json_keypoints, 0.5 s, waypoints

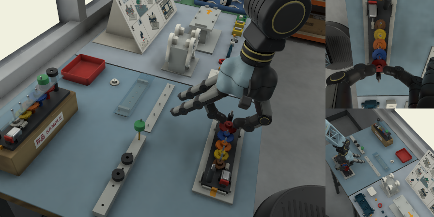R 534 91 59, 5 0 -100, 100 -7 5, 14, tips 0 -20 158, 30 123 159, 0 17 160, -30 123 158. Camera 595 589 502, 15 -74 -66, -96 -26 8
{"arm": {"points": [528.6, 91.5, 178.6, 517.3, 92.1, 58.0, 551.2, 89.8, 59.6], "thumb": [0.0, -20.2, 157.7], "index": [30.3, 122.9, 158.7], "middle": [0.0, 17.1, 159.7], "ring": [-30.3, 123.2, 158.4]}}

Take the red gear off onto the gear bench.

{"arm": {"points": [528.7, 91.5, 175.5, 522.0, 91.7, 55.1, 546.6, 90.3, 56.2], "thumb": [0.0, -15.2, 157.7], "index": [30.3, 125.3, 156.3], "middle": [0.0, 12.1, 159.7], "ring": [-30.3, 125.6, 156.7]}}
